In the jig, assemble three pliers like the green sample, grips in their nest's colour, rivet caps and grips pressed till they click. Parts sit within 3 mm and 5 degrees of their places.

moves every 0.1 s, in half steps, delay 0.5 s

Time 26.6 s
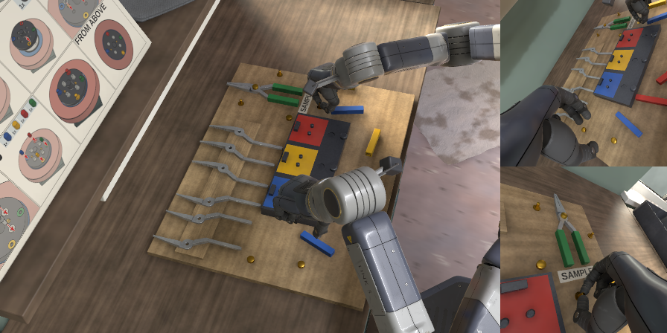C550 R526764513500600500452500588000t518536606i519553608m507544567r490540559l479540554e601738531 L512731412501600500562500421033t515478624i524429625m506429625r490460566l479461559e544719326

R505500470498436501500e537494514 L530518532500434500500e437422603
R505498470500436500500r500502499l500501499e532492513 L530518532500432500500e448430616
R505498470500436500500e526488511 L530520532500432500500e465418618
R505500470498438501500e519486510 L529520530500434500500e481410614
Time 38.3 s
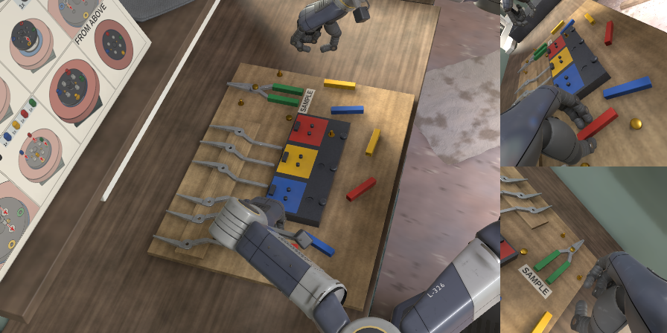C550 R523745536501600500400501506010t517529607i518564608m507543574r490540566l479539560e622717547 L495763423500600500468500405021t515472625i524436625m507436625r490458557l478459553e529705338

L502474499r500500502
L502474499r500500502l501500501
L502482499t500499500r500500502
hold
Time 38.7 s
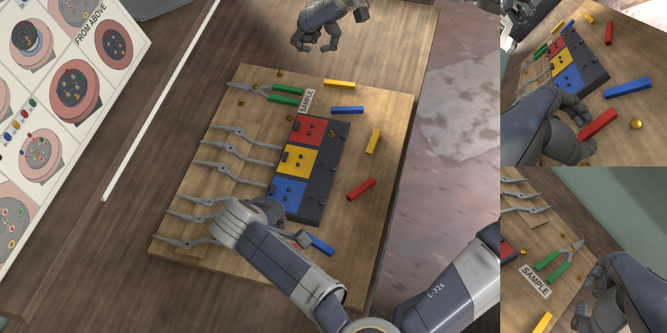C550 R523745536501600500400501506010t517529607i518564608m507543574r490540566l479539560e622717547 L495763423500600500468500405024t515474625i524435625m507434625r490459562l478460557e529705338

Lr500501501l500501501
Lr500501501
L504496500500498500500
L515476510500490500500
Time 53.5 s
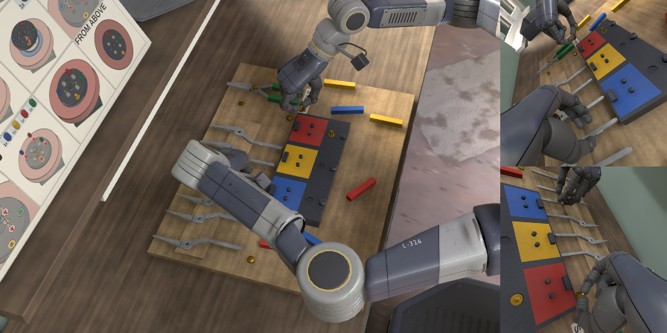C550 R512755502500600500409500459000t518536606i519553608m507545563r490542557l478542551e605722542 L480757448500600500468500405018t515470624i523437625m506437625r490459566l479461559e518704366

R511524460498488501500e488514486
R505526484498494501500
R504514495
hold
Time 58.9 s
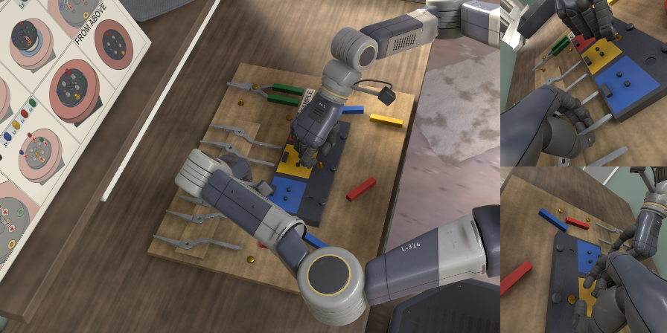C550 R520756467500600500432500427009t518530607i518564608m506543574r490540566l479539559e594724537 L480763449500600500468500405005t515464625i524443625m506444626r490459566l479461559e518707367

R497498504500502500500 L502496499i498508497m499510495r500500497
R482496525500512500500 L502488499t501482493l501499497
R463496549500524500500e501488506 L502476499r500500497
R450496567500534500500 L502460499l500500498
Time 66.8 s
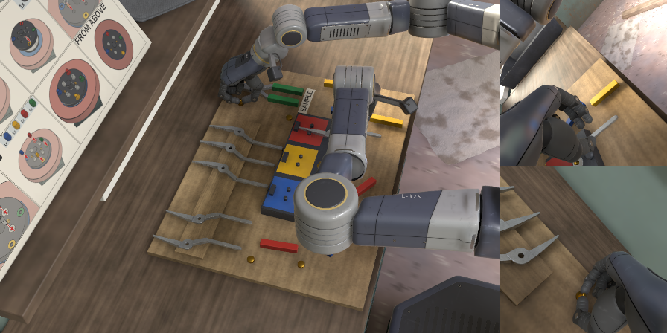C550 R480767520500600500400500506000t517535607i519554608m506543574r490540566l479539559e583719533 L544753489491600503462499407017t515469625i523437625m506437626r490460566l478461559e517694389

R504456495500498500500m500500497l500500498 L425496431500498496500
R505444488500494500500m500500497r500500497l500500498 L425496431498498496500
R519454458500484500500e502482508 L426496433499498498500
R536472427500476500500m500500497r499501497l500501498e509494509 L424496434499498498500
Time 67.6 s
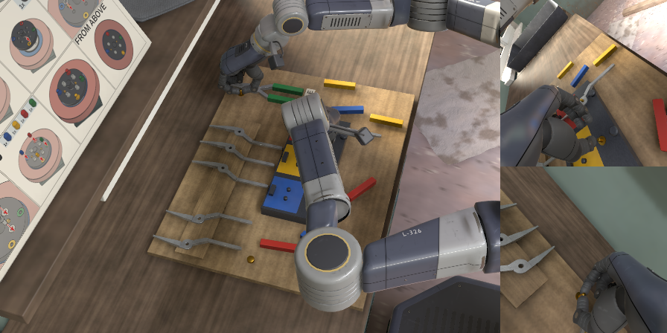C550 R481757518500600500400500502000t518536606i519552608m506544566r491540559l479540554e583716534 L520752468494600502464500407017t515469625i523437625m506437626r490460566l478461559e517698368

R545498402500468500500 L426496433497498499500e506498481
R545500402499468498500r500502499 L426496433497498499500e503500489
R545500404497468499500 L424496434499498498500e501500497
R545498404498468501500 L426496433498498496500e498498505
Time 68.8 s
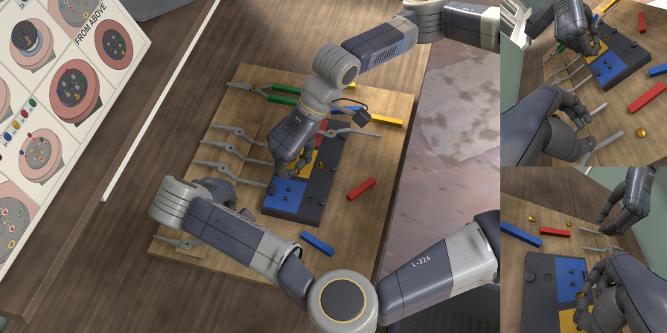C550 R509755456500600501423500436000t518536606i519552608m506544563r490543556l478541551e580720530 L472752425500600501469501405017t515469625i523437625m506437626r490460566l478461559e520701354

hold
hold
hold
hold
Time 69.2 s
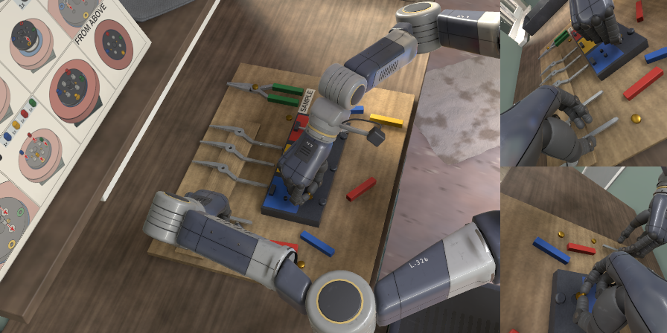C550 R514760445500600500431500427000t518536606i519552608m506544563r490543556l478541551e577722526 L470757424500600500468501405017t515469625i523437625m506437626r490460566l478461559e520703355

R502498504 L504498503
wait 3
R503504501
R503506501
R503508501
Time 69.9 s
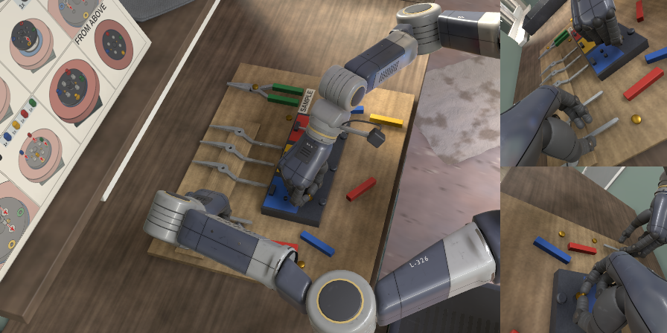C550 R513760446500600500431500428000t518536606i519552608m506544563r490543556l478541551e578723526 L470757424500600500468500405017t515469625i523437625m506437626r490460566l478461559e520703355

R503506501e498496501
R503506501
R503506501
hold
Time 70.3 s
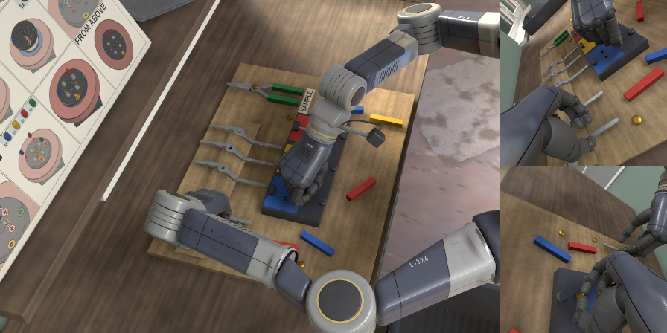C550 R513760446500600500431500428000t518536606i519552608m506544563r490543556l478541551e578723526 L470757424500600500468500405017t515469625i523437625m506437626r490460566l478461559e520703355

hold
hold
hold
R502500499
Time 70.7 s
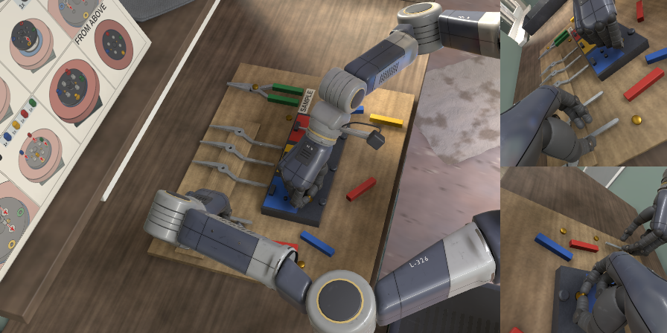C550 R513762446500600500431500428000t518536606i519552608m506544563r490543556l478541551e578723526 L470757424500600500468500405017t515469625i523437625m506437626r490460566l478461559e520703355

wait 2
Rt501503499i501497499
Rt500501500i500499500
Rt500499500i500501500
Rt500498500i500502500
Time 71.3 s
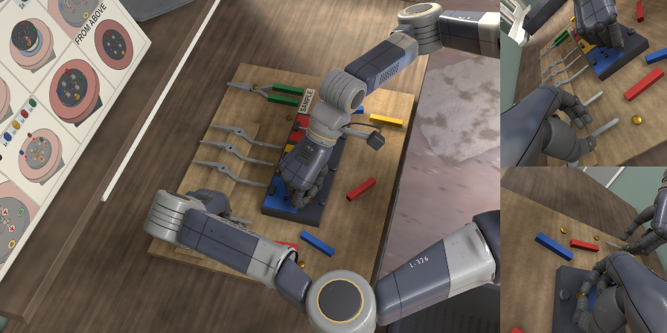C550 R514763446500600500431500428000t518536606i519552608m506544563r490543556l478541551e578724526 L470757424500600500468500405017t515469625i523437625m506437626r490460566l478461559e520703355

Rt500496501i499503500
Rt500496500i499504500
R502500499t500493500i498512499m500499505r500498504l500500503
Rt500497500i498513500m500500506l500499503
Rt500499500i499511499m500501507r500498507l501498506
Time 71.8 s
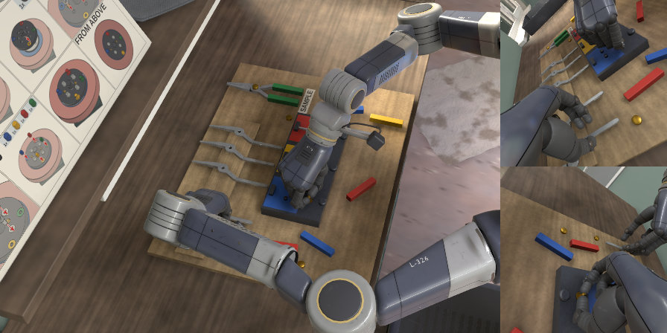C550 R514763446500600500431500428000t518535606i519553608m506544563r490543556l478541551e578724526 L470757424500600500468500405017t515469625i523437625m506437626r490460566l478461559e520703355

Rt500502500i500502500m500500506
Ri500497500m500499505r500499506l501499505
Rt500503498i501493499m500499501r500500501l500500501
Rt500504499m500500497r500500497l500500498
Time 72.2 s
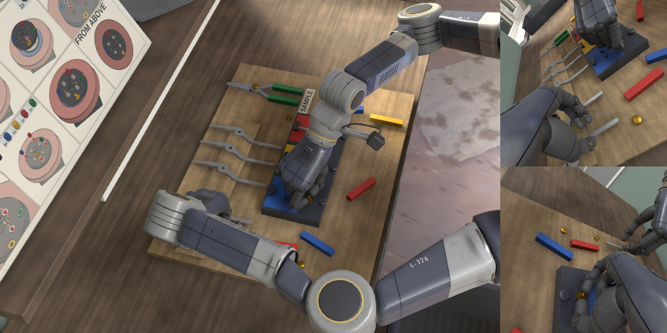C550 R513763446500600500431500428006t517530606i518558608m506544564r490543556l478541552e578724526 L470757424500600500468500405017t515469625i523437625m506437626r490460566l478461559e520703355

Rt500503499m500500497r500500497l501500497
R503496501t500498501i499502501m500500502r500500502l500500502
R503486501m500499503l500500502
R503474501m500500502l500500503
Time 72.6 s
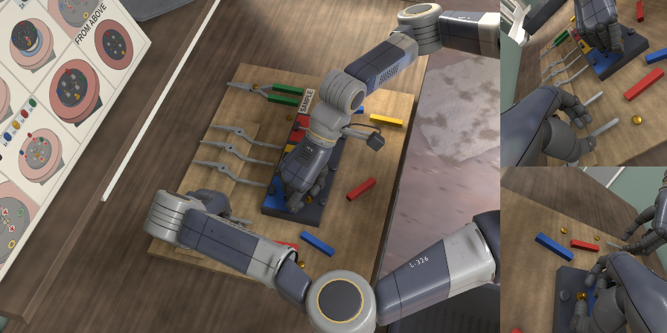C550 R513763446500600500431500428011t517530606i517566607m506544572r490540564l479539558e578724526 L470757424500600500468500405017t515469625i523437625m506437626r490460566l478461559e520703355

R502466499m500500502r500500502
R502464499
R502476499
R503492501
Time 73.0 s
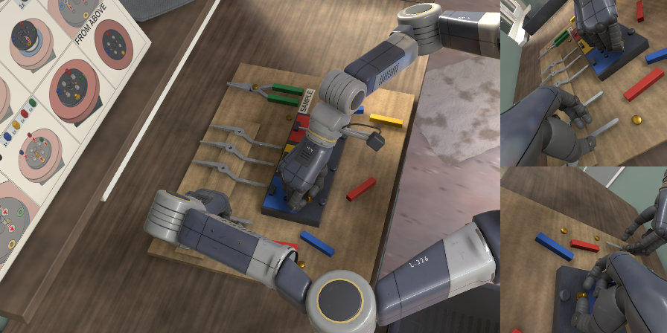C550 R514763446500600500431500428005t517533605i518562606m506543571r490540563l479539557e578724526 L470757424500600500468500405017t515469625i523437625m506437626r490460566l478461559e520703355

hold
hold
L503506501
L504516500
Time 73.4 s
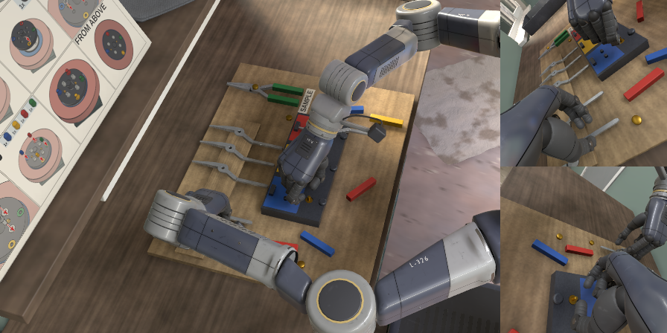C550 R513756446500600500431500428009t517530606i518564607m506543574r490540566l479539560e577721526 L470757424500600500468500405017t515469625i523437625m506437626r490460566l478461559e520703355

L504522500498500501500
L502520499
L502516499
L503510501
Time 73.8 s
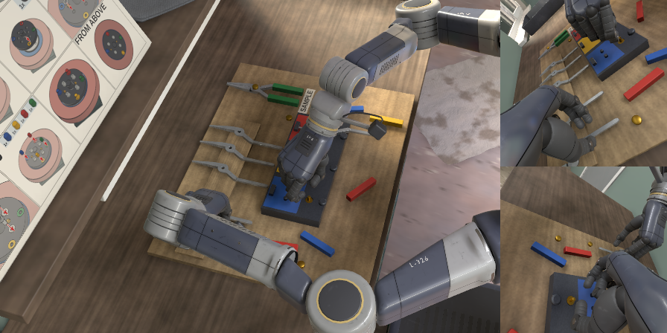C550 R513755446500600500431500428009t517530606i518564608m506543574r490540566l479539560e576720526 L470757424500600500468500405017t515469625i523437625m506437626r490460566l478461559e520703355

hold
hold
hold
Lt500493500i500504501m500505500
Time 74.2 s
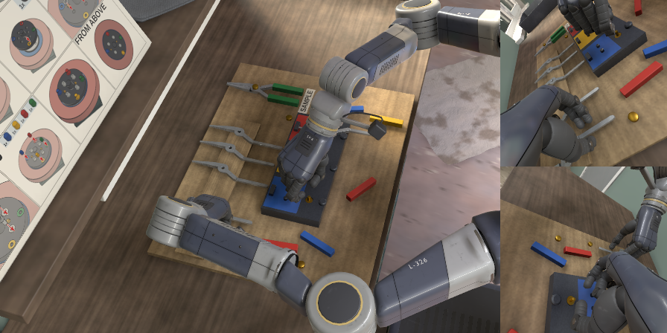C550 R513755446500600500431500428009t517530606i518564608m506543574r490540566l479539560e576720526 L470761424500600500468500405017t515469625i523437625m506437626r490460566l478461559e520705356

hold
Lt500493500i500505500m500506500
Lt500494499i500507499m500506499
Lt500494500i500507500m500506500
Lt500497499i500502499m500501499
Lt501489496i499502498m500503498r500500499
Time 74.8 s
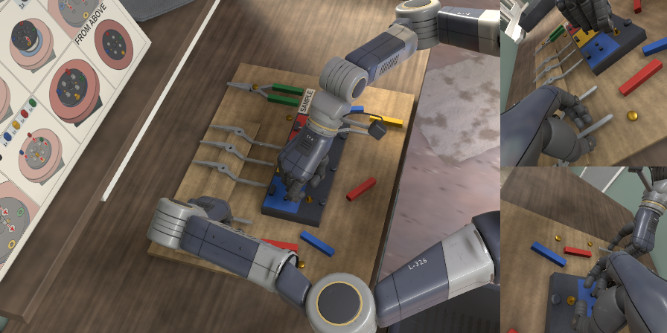C550 R513755446500600500431500428009t517530606i518564608m506543574r490540566l479539560e576720526 L470763424500600500468499405017t515469625i523437625m506437626r490460566l478461559e521706356

L502500499t502482493i499505497m500506496r500500497l501500498
Lt502479491i498508496m499509495
Lt502481492i498510496m499510495r500500497l501500497
R504482503 L503492501t502482493r500500497
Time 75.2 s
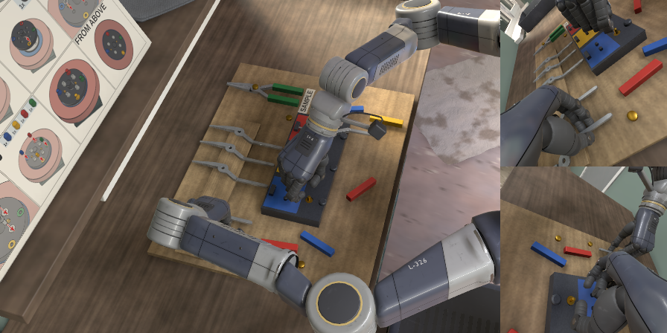C550 R513755446500600500431500428009t517530606i518564608m506543574r490540566l479539560e576720526 L470763424500600500468499405004t515463625i524443626m506443626r490460566l478461559e521706356

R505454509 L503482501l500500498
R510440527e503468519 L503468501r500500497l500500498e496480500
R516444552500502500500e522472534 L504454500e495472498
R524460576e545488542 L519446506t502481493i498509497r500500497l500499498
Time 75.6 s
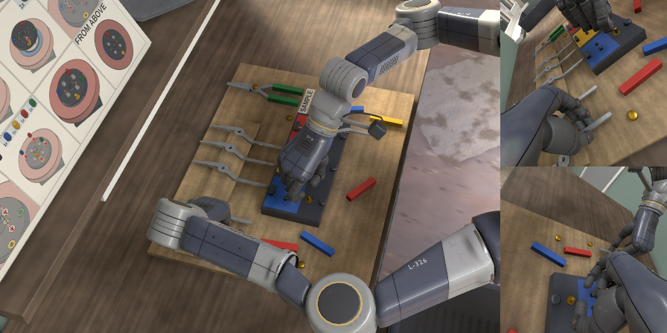C550 R513755446500600500431500428009t517530606i518564608m506543574r490540566l479539560e576720526 L470763424500600500468499405002t515460624i524443625m507443625r490460564l479461558e521706356

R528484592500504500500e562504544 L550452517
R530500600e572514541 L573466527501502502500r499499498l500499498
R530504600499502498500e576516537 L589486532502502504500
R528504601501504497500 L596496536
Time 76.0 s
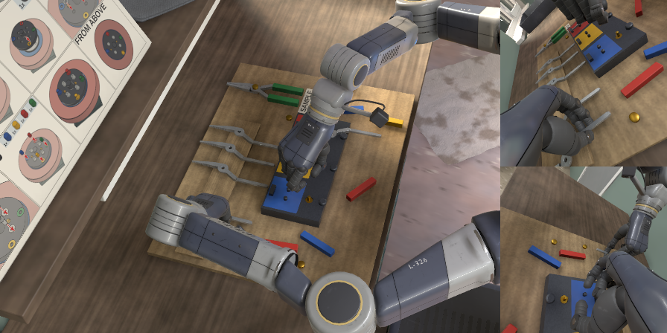C550 R514748448500600500431500428009t517530606i518564608m506543574r490540566l479539560e576716529 L470759424500600500468500405002t515460624i523443625m506443625r491460561l479460555e520704356

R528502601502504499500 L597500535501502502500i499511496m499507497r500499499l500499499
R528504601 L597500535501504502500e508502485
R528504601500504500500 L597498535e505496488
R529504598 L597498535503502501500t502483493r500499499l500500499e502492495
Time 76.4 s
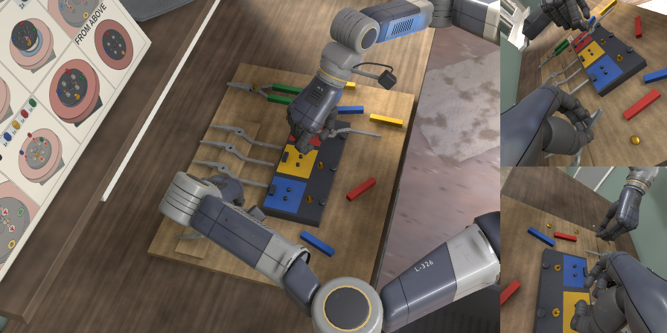C550 R519743465499600500429500429009t517530606i518564608m506543574r490540566l479539560e589716538 L477750426499600500468499405000t515459624i523443625m506445624r491460558l479460553e522700350

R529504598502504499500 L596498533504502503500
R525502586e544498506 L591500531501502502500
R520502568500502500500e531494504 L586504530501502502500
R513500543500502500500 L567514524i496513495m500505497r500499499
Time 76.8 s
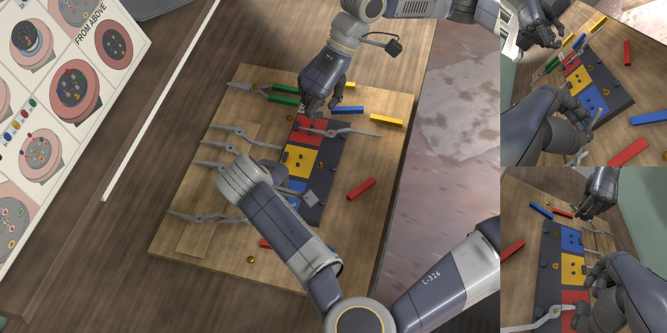C550 R525744490500600500428500431009t517530606i518564608m506543574r490540566l479539560e606720544 L500750435497600500466499406000t515459624i524443626m506445625r490459557l478458552e525701343

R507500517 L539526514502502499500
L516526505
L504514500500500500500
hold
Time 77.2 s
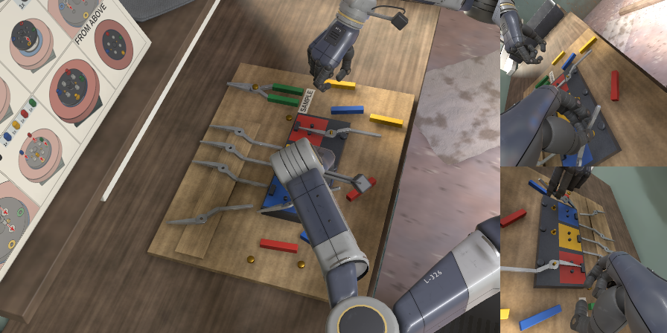C550 R531745511500600500426500433009t517530606i518564608m506543574r490540566l479539560e618721546 L520749443495600501465500406000t516458624i525441626m505446625r490458556l478458551e525699343

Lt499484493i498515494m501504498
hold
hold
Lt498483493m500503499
